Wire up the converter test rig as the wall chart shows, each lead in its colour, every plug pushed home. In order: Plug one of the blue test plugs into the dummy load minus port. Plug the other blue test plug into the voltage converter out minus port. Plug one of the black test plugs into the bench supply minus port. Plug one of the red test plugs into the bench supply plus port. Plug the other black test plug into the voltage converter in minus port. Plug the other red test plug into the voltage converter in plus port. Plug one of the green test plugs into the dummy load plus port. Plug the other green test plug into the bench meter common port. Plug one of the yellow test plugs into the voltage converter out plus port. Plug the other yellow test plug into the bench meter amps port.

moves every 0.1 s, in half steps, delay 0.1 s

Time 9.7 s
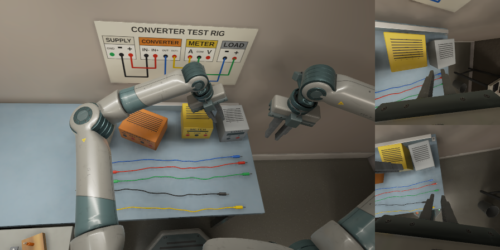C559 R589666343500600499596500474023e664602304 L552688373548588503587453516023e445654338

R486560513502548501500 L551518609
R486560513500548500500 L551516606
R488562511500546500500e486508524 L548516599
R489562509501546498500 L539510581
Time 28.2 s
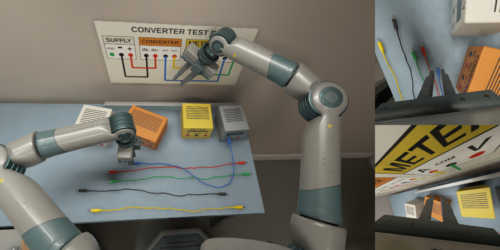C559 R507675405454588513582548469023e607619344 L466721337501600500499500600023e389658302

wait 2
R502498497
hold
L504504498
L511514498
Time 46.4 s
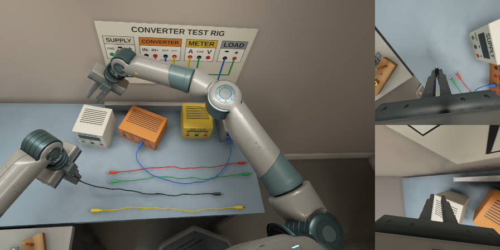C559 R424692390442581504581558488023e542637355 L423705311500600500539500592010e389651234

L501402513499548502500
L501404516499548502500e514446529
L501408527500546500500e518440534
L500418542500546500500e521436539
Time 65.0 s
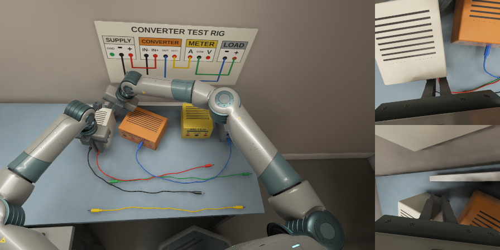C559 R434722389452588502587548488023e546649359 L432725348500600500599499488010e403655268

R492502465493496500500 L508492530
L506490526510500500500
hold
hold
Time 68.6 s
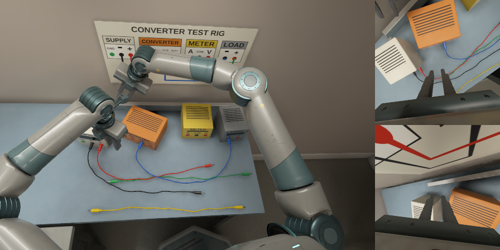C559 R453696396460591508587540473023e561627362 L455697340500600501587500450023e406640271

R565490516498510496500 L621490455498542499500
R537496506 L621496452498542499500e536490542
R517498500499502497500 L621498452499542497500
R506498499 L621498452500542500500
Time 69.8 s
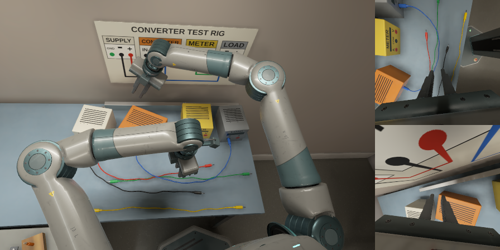C559 R466693400464593509587537467023e571624364 L516696318500600500529500404023e435636298

L588576464498542499500
L568590472499536497500
L550594476499528497500
L533584484501516498500
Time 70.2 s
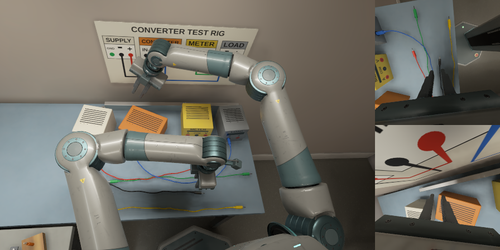C559 R467693400464593509587537467023e571624364 L532707312499600499505499400023e449643307

L520566489
L509540494
hold
L501504498
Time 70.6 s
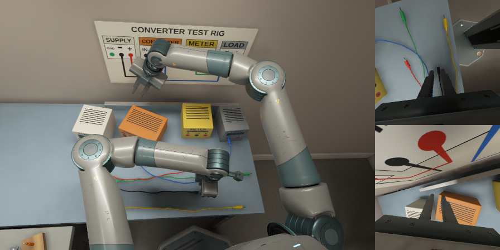C559 R467693400464593509587537467023e571624364 L537720310500600500498500400023e453652310

hold
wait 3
R498498496 L497500498
hold
L497500498
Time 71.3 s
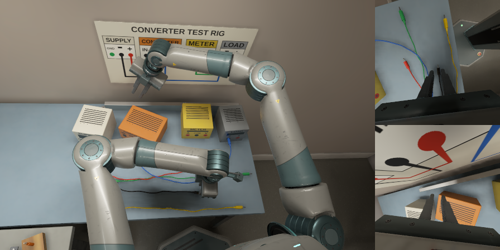C559 R466693400464593509587537467023e571624364 L537721310500600500498500400023e453652310

hold
hold
L493510495500504500500
L489524495500506500500
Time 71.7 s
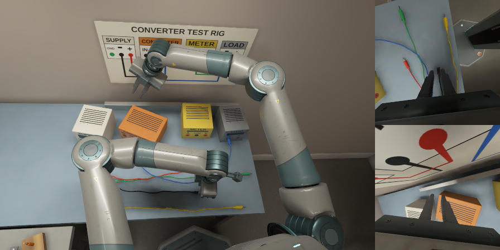C559 R466693400464593509587537467023e571624364 L536721310500600500498500400023e452653310

L485540494500506500500
L485550494500506500500
L489548495
L493540495
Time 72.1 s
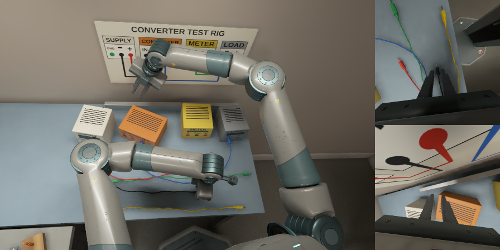C559 R466693400464593509587537467023e571624364 L534728309500600500494500400023e450657309

L498524499
hold
hold
L499498497
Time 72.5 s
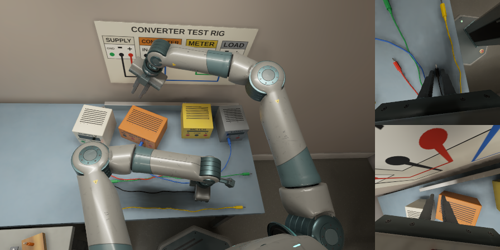C559 R466693400464593509587537467023e571624364 L534732309500600500493500400023e450660308

hold
L499498497500500500477
hold
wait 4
L494478501500496500500
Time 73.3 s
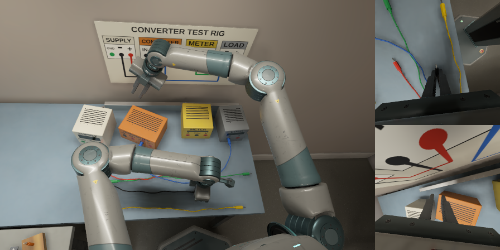C559 R466693400464593509587537467023e571624364 L533732309500600500493500400010e449660308

L484454506500492500500
L465424515501478498500
R499498497 L449408521500468500500
L432404528500458500500e433432463
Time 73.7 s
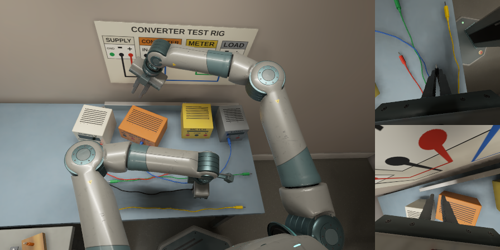C559 R466693400464593509587537467023e571624364 L530724311500600500501500400010e447656307

L420410535499456502500e432434458
L408428541500454500500
L398444546500454500500
L390464550500454500500
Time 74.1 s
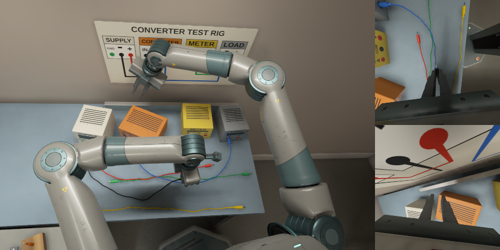C559 R466693400464593509587537467023e571624364 L516710317501600500527499404010e435645300

L384478551501454503500
L383490553501454503500
L383496553502454501500
L383498553502456501500
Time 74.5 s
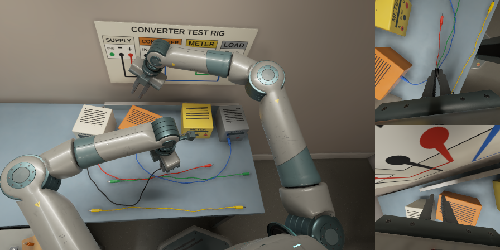C559 R466694400464593509587537467023e571624364 L497706327500600500552499415010e422643290

L383500553502456501500
L383500553501456503500
R503500499 L385500554499454502500e466502462
R504510505 L386506555502454501500
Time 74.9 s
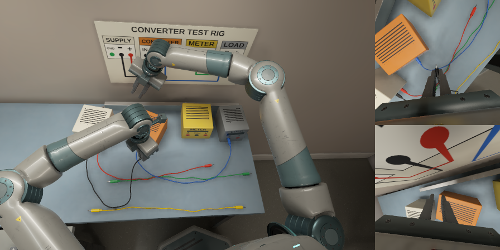C559 R466693400464593509587537467023e571624364 L476707336500600499573499431010e413644281

R506528509 L390514557502454501500
R504556508e493534507 L401536558502456501500
R503582502e492542509 L416556558502458501500
R501594498 L440568551501468503500
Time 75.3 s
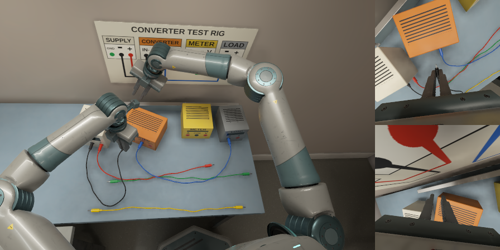C559 R466700401464593509587537467023e571626365 L458710346501600499588499453010e409646276

R501590496 L462568541501478503500
R501570491 L481560531
R499546487 L491550520502496501500
R500522490 L496530512
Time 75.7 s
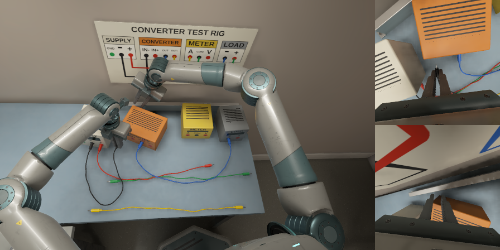C559 R466714401464593509587537467023e570633367 L451722353500600499594499465010e410652278

R500508493
hold
hold
hold
R501498498
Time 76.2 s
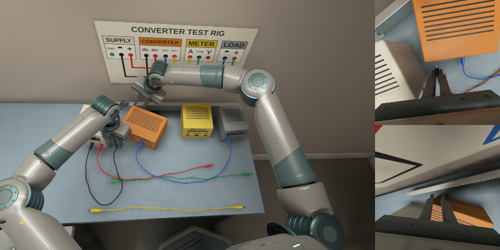C559 R466716400464593509587537467023e570635367 L450725354500600500594500465010e410655279

hold
L504498498
hold
hold
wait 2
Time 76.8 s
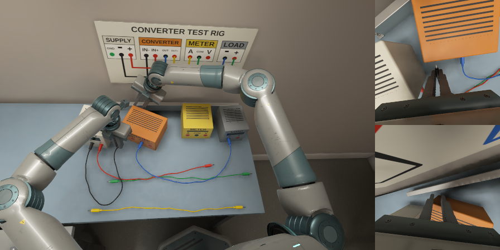C559 R466716400464593509587537467023e569635367 L450725354500600500594500465010e411655279

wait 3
R502498497 L506496509
R501498496 L510496521
L512496528
R501498496 L512498525502500501500
R498500492499500502500 L511498522503500499500
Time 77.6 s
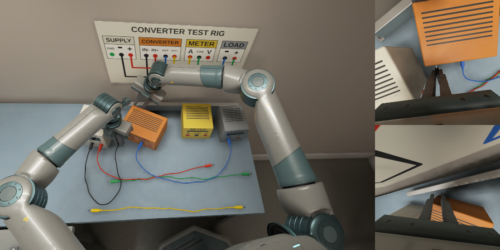C559 R466716400464593509587537467023e569635367 L451725357500600500594500465010e413655281

R496500488497500501500 L513496524506500499500
R495502479496498502500 L515494527507500497500
R489502473494496501500 L517492531509500497500e513496514
R489502470 L515492527e513496514
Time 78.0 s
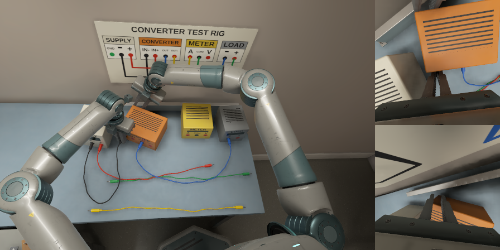C559 R466717400464593509587537466023e569635367 L453725360500600500594500465010e415655284

hold
hold
L512492518
hold
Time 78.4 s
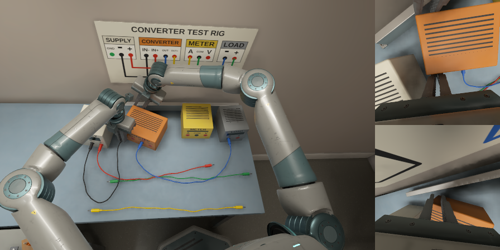C559 R466717400465593510587537467023e569635367 L453725362500600500594500465010e416654285

hold
R486502468491496503500 L514492519
R485502465 L514492522512502496500
hold
hold
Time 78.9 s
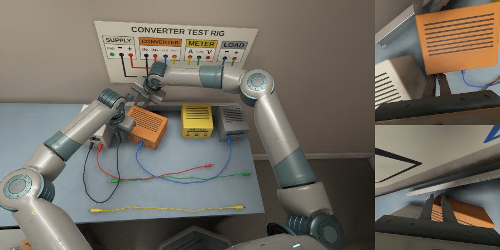C559 R466717400465593510587537467023e569635367 L453725362500600500594500465010e416654285

hold
R494496484493498503500 L509494508507500497500
R502494501496500502500 L503496499501498498500
R504492505 L501496496
R504494505498500503500 L501496496500498500500
R505496503
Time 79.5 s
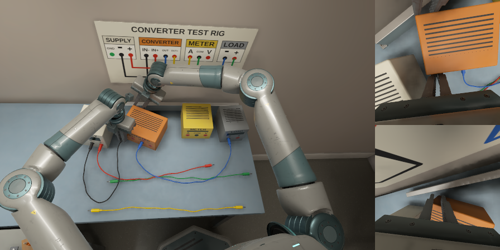C559 R466717400465593510587537467023e569635367 L453725362500600500594500465010e416654285

hold
hold
hold
L502496497500500500513
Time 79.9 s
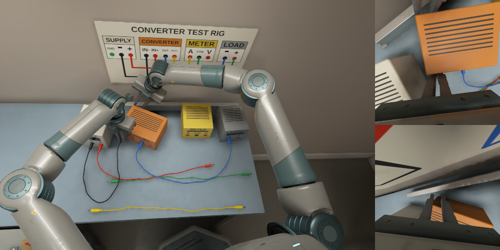C559 R466717401464593509586537466023e570635367 L453725362500600500594500465010e416654285

hold
hold
hold
hold
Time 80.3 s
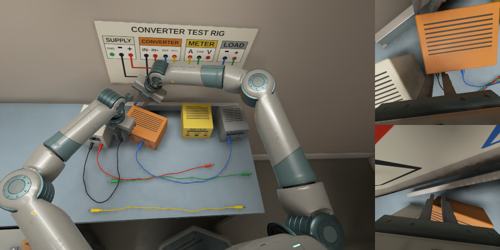C559 R466716401464593509586537466023e570635367 L453725361500600500594500465023e416654285

hold
L501496498
L504478498
L508454496
L515420496
L522396493500502500500
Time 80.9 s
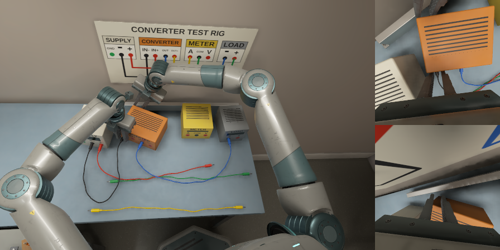C559 R466717401464593509586537466023e570635367 L454720361500600500594500465023e416653285

L536386491500510500500e514438507
L552392485500520500500
L574410481500530500500
L594432477500536500500
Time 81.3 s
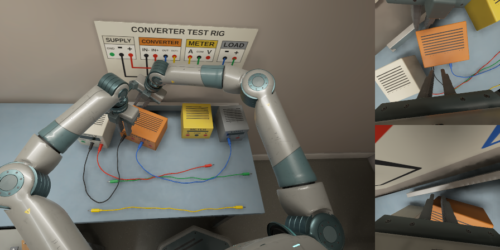C559 R466716401464593509586537466023e570635367 L460702360500600501591500459023e417643285

L610458474500538500500
L619478473500536500500
L623492471498536499500
R502494497 L624496469498536499500e554494542
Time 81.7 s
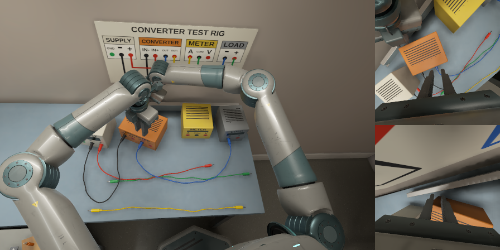C559 R466716401464593509586537466023e570635367 L478695356500600501580501440023e423638290

R503478495 L624498469498538499500
R505456496 L624498469500538500500
R508424496 L624498469500536500500
R512404494e508450491 L623498471500536500500
